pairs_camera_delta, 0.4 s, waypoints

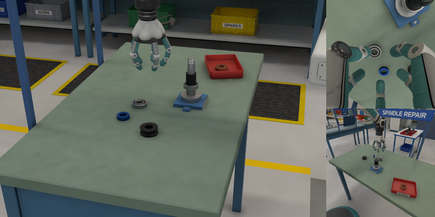R -44 -153 1522, 2 89 46, -26 45 -85, 64, tips 0 -40 146, 38 -12 146, 24 32 147, -24 32 147, -37 -12 146. Base. Camera 724, -2 -89 -46

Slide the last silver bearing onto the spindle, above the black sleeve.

position x=-38 y=+103 z=+48 rotation rx=+0.0 ry=-0.2 rz=+0.4 grip=+1 thumb thumb_x=+0 thumb_y=+0 thumb_z=+0 index index_x=+0 index_y=+0 index_z=+0 middle middle_x=+0 middle_y=+0 middle_z=+0 ring ring_x=+0 ring_y=+0 ring_z=+0 little little_x=+0 little_y=+0 little_z=+0 | base forward=+0 left=+0 turn_left=+0.0
